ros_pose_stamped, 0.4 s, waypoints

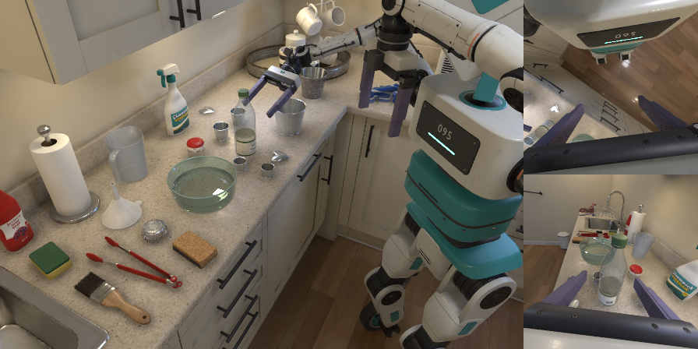R 463 -525 165, 78 43 -45, 49 -87 0, 110. L 300 -56 354, 0 0 -100, 0 100 0, 128. Camera 783 640 807, -22 -76 -61, -96 28 -1
right_pose: {position: {x: 0.4630, y: -0.5245, z: 0.1652}, orientation: {x: -0.825, y: -0.213, z: -0.507, w: 0.132}}
right_gripper: {position: 0.1100}
left_pose: {position: {x: 0.2999, y: -0.0560, z: 0.3543}, orientation: {x: -0.001, y: 1.000, z: 0.000, w: 0.000}}
left_gripper: {position: 0.1280}

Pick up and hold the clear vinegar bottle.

right_pose: {position: {x: 0.5335, y: -0.4944, z: 0.1214}, orientation: {x: -0.825, y: -0.213, z: -0.507, w: 0.131}}
left_pose: {position: {x: 0.2999, y: -0.0559, z: 0.3543}, orientation: {x: -0.001, y: 1.000, z: -0.001, w: 0.000}}
